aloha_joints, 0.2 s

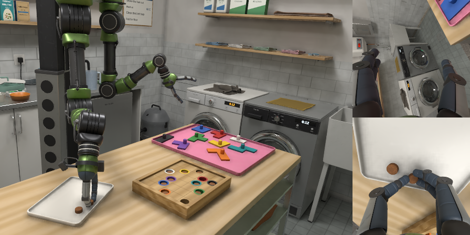R joints 59 13 93 -12 -68 -162, 338 -683 20, 0 0 -100, -25 97 0, 9, tips 0 -12 142, 12 12 144, -12 16 145. L joints 4 -8 138 -2 -106 5, 519 271 194, 88 16 -44, -44 -8 -90, 126, tips 0 75 145, 12 -74 147, -12 -74 147. Torso joints 661. Base. Camera 685 -1443 548, -12 95 -29, 99 15 7
[0.078, -0.142, 2.407, -0.041, -1.851, 0.081, 1.00, 0.000, 0.075, 0.145, 0.012, -0.074, 0.147, -0.012, -0.074, 0.147, 1.025, 0.224, 1.627, -0.203, -1.179, -2.830, 0.07, 0.000, -0.012, 0.142, 0.012, 0.012, 0.144, -0.012, 0.016, 0.145, 0.661, 0.000, 0.000, 0.000]

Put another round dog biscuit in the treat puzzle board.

[0.077, -0.141, 2.407, -0.041, -1.852, 0.082, 1.00, 0.000, 0.075, 0.145, 0.012, -0.074, 0.147, -0.012, -0.074, 0.147, 1.024, 0.224, 1.626, -0.204, -1.178, -2.829, 0.00, 0.000, 0.007, 0.133, 0.012, -0.003, 0.138, -0.012, -0.004, 0.137, 0.661, 0.000, 0.000, 0.000]
